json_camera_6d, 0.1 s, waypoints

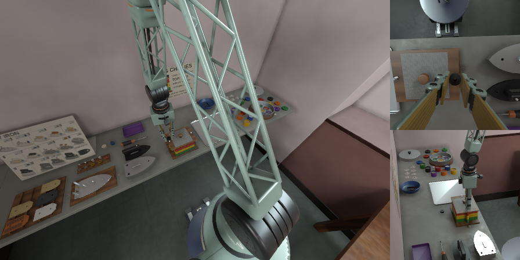R -176 45 859, 0 66 75, -95 23 -20, 28. Base. Head -28 49. Camera 838, 0 -66 -75
{"arm": {"position": [-0.176, 0.045, 0.859], "rotation": [0.303, 0.717, -0.628, -0.953, 0.227, -0.201], "gripper": 0.028}, "base": [0.000, 0.000, 0.000], "head": [-0.485, 0.850]}

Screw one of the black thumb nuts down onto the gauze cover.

{"arm": {"position": [-0.176, 0.047, 0.863], "rotation": [0.293, 0.717, -0.633, -0.956, 0.220, -0.193], "gripper": 0.018}, "base": [0.000, 0.000, 0.000], "head": [-0.482, 0.848]}
